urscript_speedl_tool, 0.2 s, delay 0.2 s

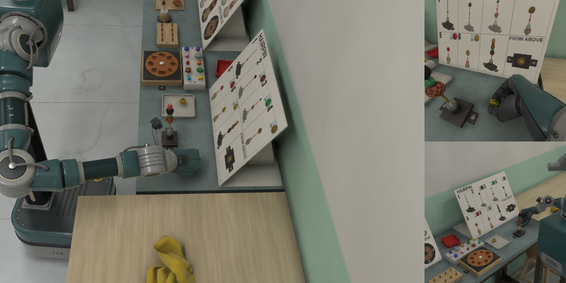R 1 1055 865, -7 79 61, 99 1 11, 4, tips 16 33 124, 16 60 125, 7 43 72, -9 40 64, -21 39 58. Base. Camera 1069, 6 75 66, 100 -8 0

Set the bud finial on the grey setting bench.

speedl(in_tool([0.017, 0.000, -0.026, 0.00, 0.00, 0.00]), a=5)
rq_move(255)
set_thumb([0.000, 0.000, 0.000])
set_index([0.000, 0.005, 0.000])
set_middle([0.000, 0.000, -0.005])
set_ring([0.000, 0.000, 0.000])
set_little([0.000, 0.000, 0.000])
set_base([0.000, 0.000, 0.00])
